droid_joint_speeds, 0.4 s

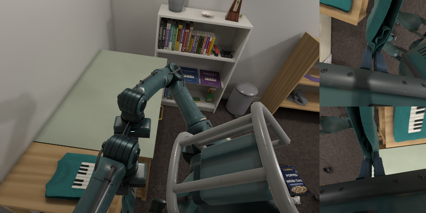R joints 122 47 -82 120 124 -105 -23, 316 -165 282, 1 0 -100, 98 19 1, 6. L joints 122 14 -81 106 124 -96 19, 290 -14 283, 0 0 -100, -98 -20 0, 7. Torso joints 228. Base. Camera 203 167 826, 8 -71 -71, -98 -20 9

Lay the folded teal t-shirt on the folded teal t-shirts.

[0.00, 0.00, 0.00, 0.00, 0.00, 0.00, 0.00, 0.96, 0.00, 0.00, 0.00, 0.00, 0.00, 0.00, 0.00, 0.96, 0.000, 0.047, 0.001, -0.043]
